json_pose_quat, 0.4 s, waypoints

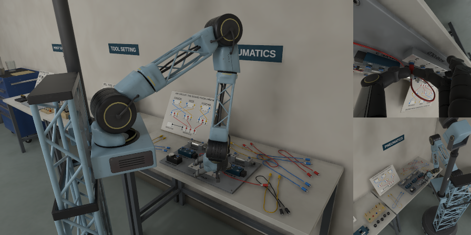R 504 169 60, 22 61 -76, -94 34 0, 5, tips 0 -16 158, 30 95 177, 0 12 161, -30 94 176. Camera 58 -880 795, 23 90 -37, 96 -27 -6
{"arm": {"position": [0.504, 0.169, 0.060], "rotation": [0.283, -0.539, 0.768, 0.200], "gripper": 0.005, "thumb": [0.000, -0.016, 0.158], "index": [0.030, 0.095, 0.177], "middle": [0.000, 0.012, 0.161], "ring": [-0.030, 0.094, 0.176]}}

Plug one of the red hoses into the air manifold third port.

{"arm": {"position": [0.504, 0.169, 0.049], "rotation": [0.282, -0.540, 0.768, 0.197], "gripper": 0.000, "thumb": [0.000, -0.001, 0.148], "index": [0.030, 0.094, 0.176], "middle": [0.000, -0.013, 0.144], "ring": [-0.030, 0.095, 0.176]}}
